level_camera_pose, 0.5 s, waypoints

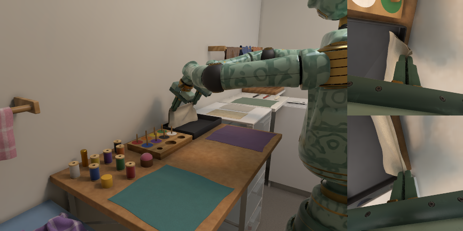R 112 262 1242, -40 86 31, -69 -51 51, 2. L -2 260 1080, -40 86 31, -68 -51 53, 3. Base. Camera 1238, 0 26 96, 100 1 0
R528565560460586531431449551002 L500565520460586531432449553003 B500500500

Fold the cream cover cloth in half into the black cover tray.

R533570557460587530431450552000 L505570516459586531432449553000
